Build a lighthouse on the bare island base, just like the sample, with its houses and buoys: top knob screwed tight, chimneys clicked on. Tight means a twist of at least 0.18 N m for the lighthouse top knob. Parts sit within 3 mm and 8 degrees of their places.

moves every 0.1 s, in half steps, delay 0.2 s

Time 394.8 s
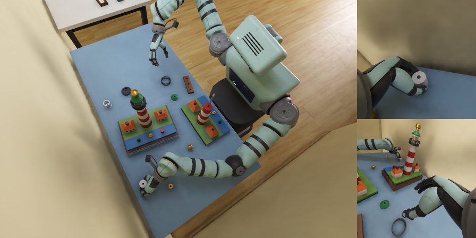C567 R488658395533590471434500425059t513503605i518575605m504575605e534623483 L472702254451587512523500597031t513482605i518439605m503439605e573680272

Lt502478494i500516496m501507498
Lt502472490i499518494m501509497
hold
L503492499t503472490i499519494m500511497
L503476499t503473490
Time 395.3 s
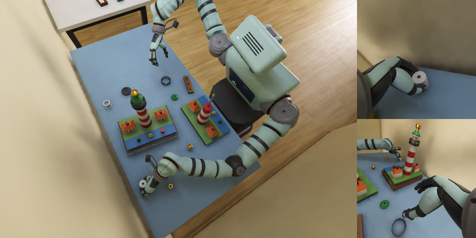C567 R488658395533590471434500425059t513503605i518575605m504575605e534623483 L472702254451587512523500597027t513480604i518441605m504440605e573680272

L505454503
L513426510500506500500
L524410520500514500500e507470481
L541414535500522500500e523480471
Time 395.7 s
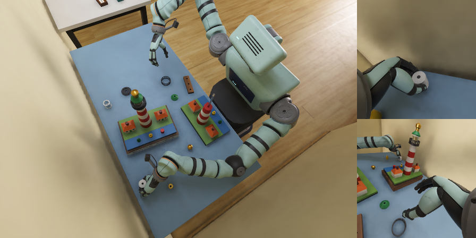C567 R488658395533590471434500425059t513503605i518575605m504575605e534623484 L473693255452587513525500597027t513480604i518441605m503440605e573677271

R503496499 L556426551500532500500
L562436556500536500500
L566440558501538498500
L565440560503540499500
